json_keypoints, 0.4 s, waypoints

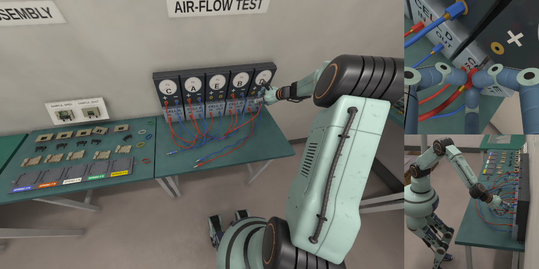R 629 -243 164, 68 25 -69, 36 -93 2, 10, tips 0 -14 133, 8 4 132, -12 8 133. Base. Head -10 54. Camera 46 197 693, 58 -10 -81, -17 -98 0
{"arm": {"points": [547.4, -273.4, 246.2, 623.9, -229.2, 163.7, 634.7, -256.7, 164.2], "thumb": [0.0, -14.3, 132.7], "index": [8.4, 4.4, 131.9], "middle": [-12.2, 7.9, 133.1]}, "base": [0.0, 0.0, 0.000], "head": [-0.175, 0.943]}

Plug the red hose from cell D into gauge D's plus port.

{"arm": {"points": [557.9, -273.7, 247.2, 635.9, -232.6, 165.2, 642.8, -251.3, 164.7], "thumb": [0.0, -7.3, 127.6], "index": [7.8, 4.4, 132.2], "middle": [-4.2, -1.1, 125.1]}, "base": [-0.1, 0.0, 0.000], "head": [-0.177, 0.940]}
